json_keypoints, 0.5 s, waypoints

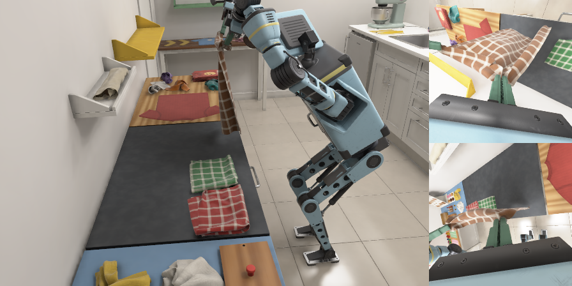R 530 -123 1298, 33 46 -82, 4 -88 -47, 2. L 530 125 1303, 34 -48 -81, 14 88 -46, 2. Base. Camera 659 1588 1600, -3 -89 -46, -100 6 -4
{"right": {"points": [490.3, -177.7, 1396.9, 529.4, -112.8, 1303.2, 530.2, -132.3, 1292.7]}, "left": {"points": [488.7, 182.6, 1399.5, 531.3, 134.8, 1297.4, 528.1, 115.1, 1307.7]}, "base": [0.0, 0.0, 0.000]}

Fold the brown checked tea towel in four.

{"right": {"points": [466.9, -180.2, 1399.7, 500.6, -114.7, 1304.5, 501.1, -132.2, 1294.7]}, "left": {"points": [464.5, 188.2, 1401.5, 500.7, 138.5, 1298.0, 498.6, 120.6, 1307.8]}, "base": [0.1, 0.0, 0.000]}
